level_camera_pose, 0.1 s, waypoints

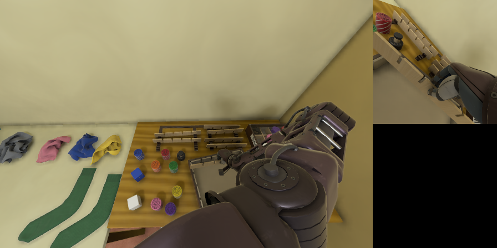R 181 647 264, 0 100 0, -22 0 98, 1, tips 13 32 104, 19 46 105, 5 45 105, -9 35 47, -18 35 42. Base. Camera 1587, 0 78 63, 100 0 0
R545662316500600500478500598001t500500500i500500500m500500500r500500500l500500500 B500500500

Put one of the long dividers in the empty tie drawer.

R549664314500600500477500597001t501514495i499493497m499493497r501499501
